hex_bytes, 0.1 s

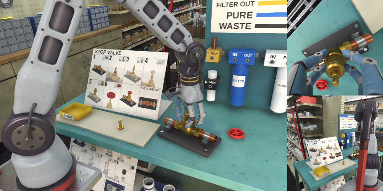R 131 431 666, 0 100 0, -38 0 92, 27, tips 20 -21 145, 18 22 145, -18 21 145, -18 -21 145. Camera 514, -3 43 90, 100 7 0

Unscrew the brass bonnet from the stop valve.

7FF8027F37FE80257AE62800800800800800800800800800800800800
